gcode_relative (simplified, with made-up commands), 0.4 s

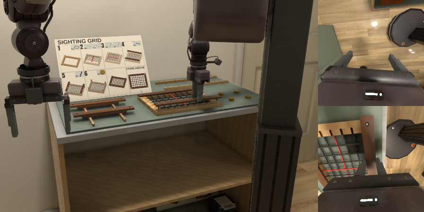R 179 -340 62, 0 1 -100, -61 79 1, 29. L 449 329 161, 0 0 -100, -88 -47 0, 110. Base. Camera -15 939 463, 26 -91 -32, -96 -27 0

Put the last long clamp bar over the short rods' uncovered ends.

T1 G91 G1 X-0.1 Y-0.5 Z-20.3 A0.0 B0.0 C0.0 S0.0
